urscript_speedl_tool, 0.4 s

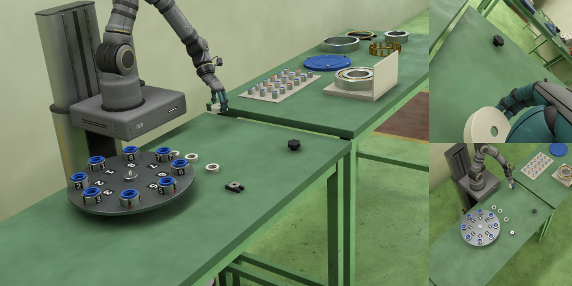R -49 703 1880, 0 100 0, 45 1 -89, 52, tips 13 6 105, 20 70 105, 5 70 105. Base. Camera 783, -4 41 91, 100 9 0

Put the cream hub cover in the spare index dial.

speedl(in_tool([-0.078, 0.230, -0.037, -0.02, 0.00, 0.67]), a=5)
rq_move(138)
set_thumb([0.000, 0.000, 0.000])
set_index([0.000, 0.000, 0.000])
set_middle([0.000, 0.000, 0.000])
set_base([0.000, 0.000, 0.000])
